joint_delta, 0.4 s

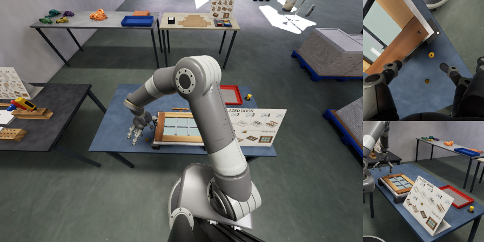R joints -36 42 29 99 -42 53 -81, 361 478 945, 0 0 -100, -82 57 0, 96, tips 0 -67 176, 30 125 157, 0 52 178, -30 124 157. Torso joints 824. Base. Head 11 57. Camera 8 171 1680, 53 10 -84, 19 -98 0

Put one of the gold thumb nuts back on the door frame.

R477569521467441486359468t500515500i500500500m500481500r500500500 B500500500 E500500
